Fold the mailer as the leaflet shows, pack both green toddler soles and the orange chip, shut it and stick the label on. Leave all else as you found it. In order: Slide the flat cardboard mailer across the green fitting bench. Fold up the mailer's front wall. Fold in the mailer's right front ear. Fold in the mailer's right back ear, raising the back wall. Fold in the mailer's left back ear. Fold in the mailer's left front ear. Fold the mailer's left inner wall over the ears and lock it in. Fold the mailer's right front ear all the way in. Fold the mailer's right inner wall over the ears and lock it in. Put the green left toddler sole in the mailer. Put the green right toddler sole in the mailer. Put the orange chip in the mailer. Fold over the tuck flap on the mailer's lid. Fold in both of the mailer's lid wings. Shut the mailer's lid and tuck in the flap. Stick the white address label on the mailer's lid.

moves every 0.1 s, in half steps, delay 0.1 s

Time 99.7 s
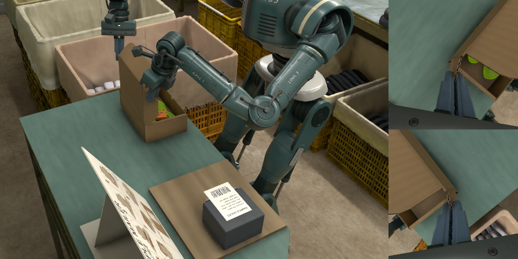C538 R443695587497594465400498503001e469635676 L473695530468594515549502587001e550680496

R509502500497540501500 L506502512502460501500
R510502498496540503500 L506500512502460501500
R512502499496540503500 L506500512502462501500
R512502499496538503500 L506502512501462503500
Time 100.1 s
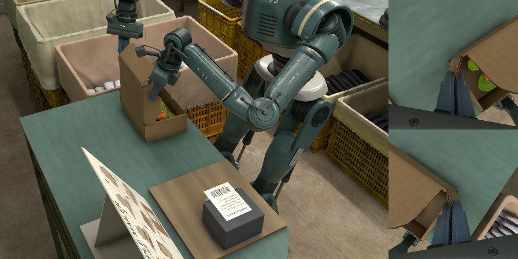C538 R445696587487593466405498532001e470635678 L474696532463593505523503597001e550683498

R511502496496538503500 L504502511501460503500
R511502496496540503500 L502502510504460502500
R511504496496540505500 L503502512503462504500e492516527
R511504496496540505500 L503502512503462504500e490518531
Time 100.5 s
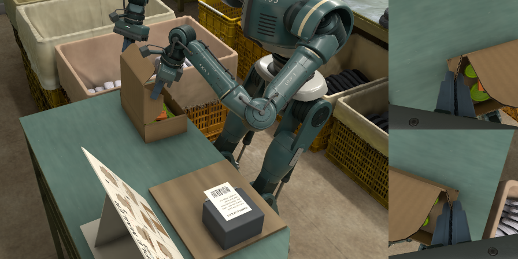C538 R448696587476592469418497557001e469634677 L474696534460591495494503600001e549686502

R511504496494538504500 L505502513503462504500
R511506496493538506500e494496488 L505502513502462505500
R511506496492538507500 L505504513501462507500
R512508497491538509500 L505504513503462508500
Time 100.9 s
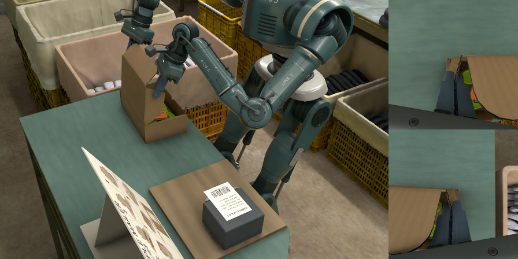C538 R450696586465590473437498578001e468634674 L475697537458589483466503594001e548689508

R514508498489538508500 L505504513502464510500
R516512499487534514500 L510506516499468515500
R521516503484530519500 L515510516497472521500
R523520508483522523500 L518514517495478524500
